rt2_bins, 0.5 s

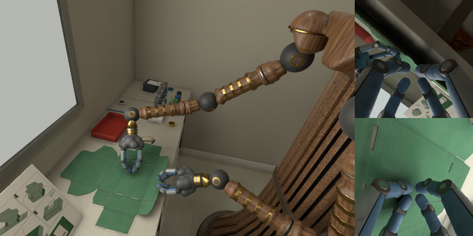R 736 -11 27, -17 58 -80, 50 75 44, 16, tips 0 -17 178, 18 0 179, 0 18 179, -19 1 179. L 561 58 56, 84 -17 -51, -50 11 -86, 21, tips 0 18 176, 23 0 179, 0 -24 179, -23 0 179. Base. Camera 501 673 846, 4 -83 -56, -98 -13 12

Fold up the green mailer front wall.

0 128 128 128 128 128 128 205 128 130 128 128 128 128 128 128 128 129 127 128 132 130 133 130 133 125 221 128 133 130 128 128 128 128 128 128 128 128 128 128 128 128
